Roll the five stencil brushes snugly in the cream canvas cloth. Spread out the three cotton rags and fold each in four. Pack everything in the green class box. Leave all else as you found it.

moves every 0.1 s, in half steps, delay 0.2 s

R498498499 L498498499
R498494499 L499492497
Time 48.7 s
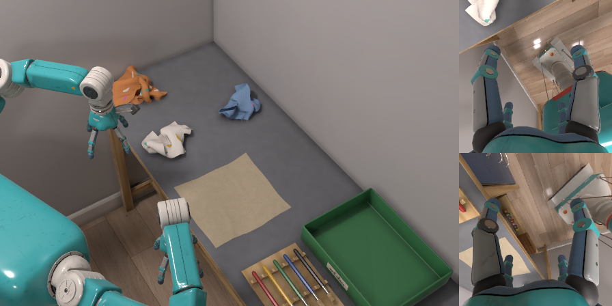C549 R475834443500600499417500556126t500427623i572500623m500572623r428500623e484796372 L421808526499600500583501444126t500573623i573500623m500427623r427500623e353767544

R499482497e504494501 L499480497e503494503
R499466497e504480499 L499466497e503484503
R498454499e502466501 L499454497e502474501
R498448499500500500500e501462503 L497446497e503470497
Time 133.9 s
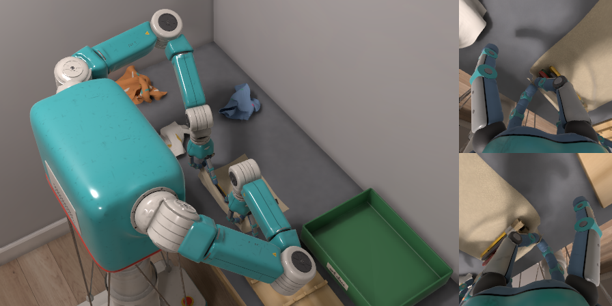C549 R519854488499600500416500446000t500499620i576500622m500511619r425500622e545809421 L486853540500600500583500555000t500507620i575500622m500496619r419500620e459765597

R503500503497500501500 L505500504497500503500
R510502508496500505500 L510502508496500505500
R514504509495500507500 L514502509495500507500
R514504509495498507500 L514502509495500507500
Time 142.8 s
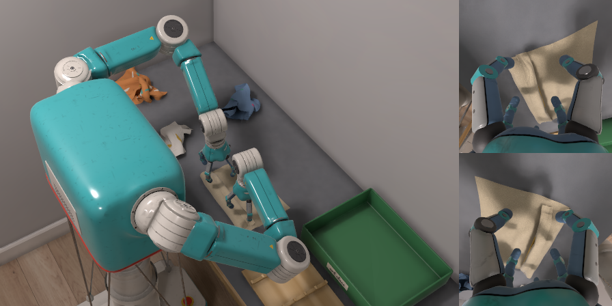C549 R523856502506600506400506495088t500447624i549500623m500548623r452500623e542813432 L499855538507600504548493587092t500555623i550500623m500449624r450500623e464766592

R469504504503530497500e503492516 L488504473501474496500
R475504500503524499500e504492514 L491504478501478496500
R481500500503518499500e505494510 L493500483499484497500
R489498501e502496507 L495500490499490497500r499500500
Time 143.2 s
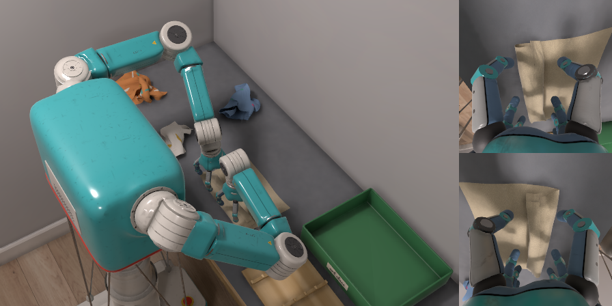C549 R517858503509599506402508518089t500448623i551500623m500551624r449500623e541814435 L497857532510599506529491595090t500552623i551500623m500449624r449500623e467768588

R496498501500504500500e501498503
L498498499
R498498499
Rt500502500 Lt500499500i499500500r501500500
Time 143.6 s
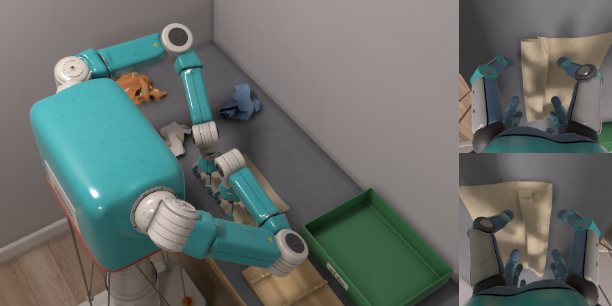C549 R515858503510599506403508525090t500448623i551500623m500551623r449500623e542813436 L497857531511599506522491597090t500552623i551500623m500448624r449500623e467769586

R495498496t500504500i497500500m500497500r503500500 L495498496t500498500i498500500m500501500r502500500
R489500494t500508500i491500500m500491500r509500500 L489500494t500494500i492500500m500507500r508500500
R488500492t500502500i497500500m500497500r503500500 L486500491499500502500t500498500i498500500m500503500r502500500
R486500491499500502500t500506500i491500499m500491499r509500499 L486500491t500497500i495500500m500504500r505500500
R487500489t500497500i503500500m500503500r497500500 L486500491t500493499i489500499m500510499r511500499
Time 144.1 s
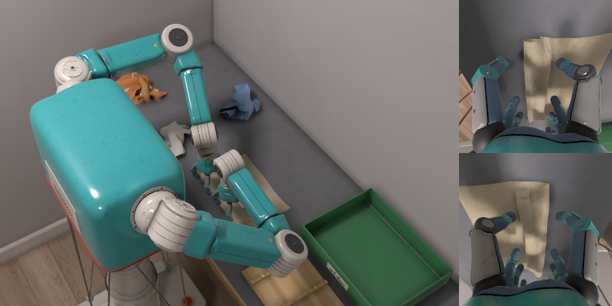C549 R514858502510599506403508524080t500454623i547500623m500547624r453500623e542814436 L495857530511599506522492597084t500548623i548500623m500451624r453500623e467770586

R486500491t500497500m500503500 L486500491t500501500i502500500m500499500r498500500
R486500491i505500500r495500500 L486500491t500503500m500497500
R486502491 L484502490499500502500
R486502491 L484502490
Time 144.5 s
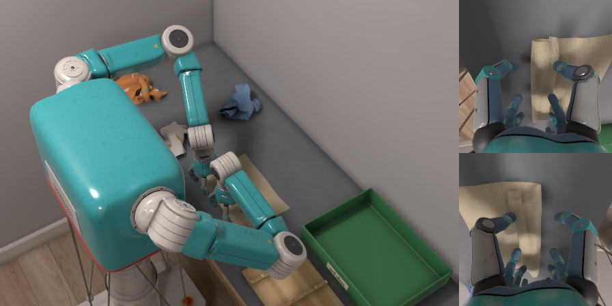C549 R511859501509599506403507524082t500452623i547500623m500547623r453500623e541815435 L493858528510599506522492597077t500546623i544500623m500455623r456500623e468770586

R486500491499500502500 L486500491
R486500491 L488500492
R488502492 L488502492
R491506495 L491506495
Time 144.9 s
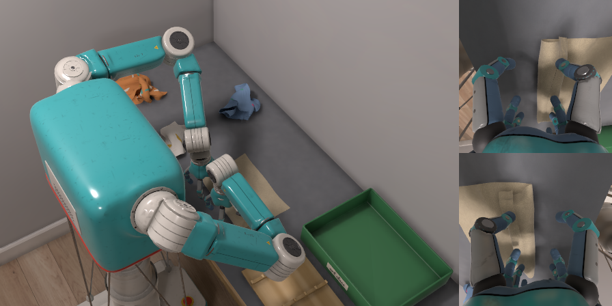C549 R508860499508600506403506524083t500451623i549500623m500548623r451500623e540816435 L490859526509599506522492597083t500549623i549500623m500452623r452500623e468771585

R498510499 L496510499
R503512503 L504512501
R507510505 L508510503
R509506505 L509506505
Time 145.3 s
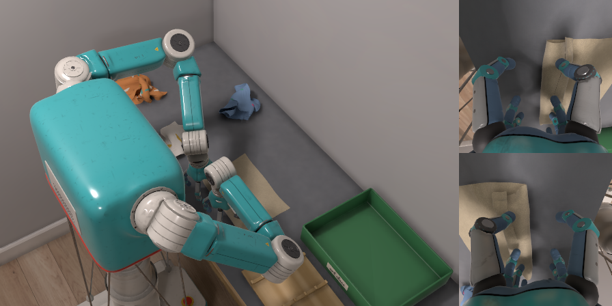C549 R507862498508600506403506524083t500451623i549500623m500548623r451500623e539817434 L489861526509599506522492597083t500549623i549500623m500452623r452500623e468773584

R511504506 L510504508e500498500
R510502508 L510502508
R512502508 L512502508
R510504508 L510504508499500502500
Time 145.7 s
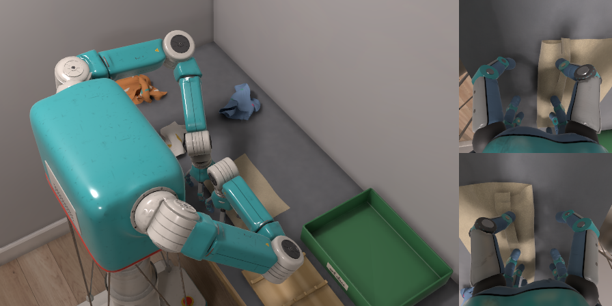C549 R509864499508600506403506524083t500451623i549500623m500548623r451500623e539817434 L491863527509599506522492597083t500549623i549500623m500452623r452500623e468774584

R510506508499500502500 L510506508
R510506508 L511506506499500502500
R510506508497500501500 L511506506
R509506505497500503500 L509506505497500501500
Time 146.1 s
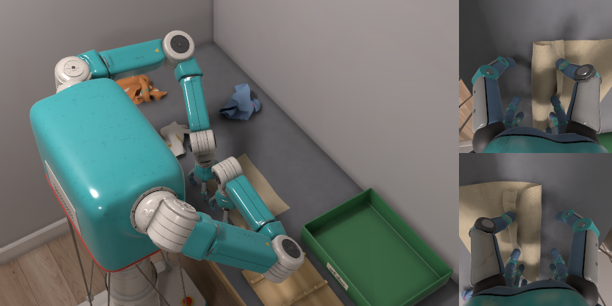C549 R512865501507600505403506524083t500451623i549500623m500548623r451500623e540817434 L493864529508600505523493597083t500549623i549500623m500452623r451500623e468775585

R507508505 L507508505497500503500
R506506502499500504500 L505506504497500503500
hold
R500498500
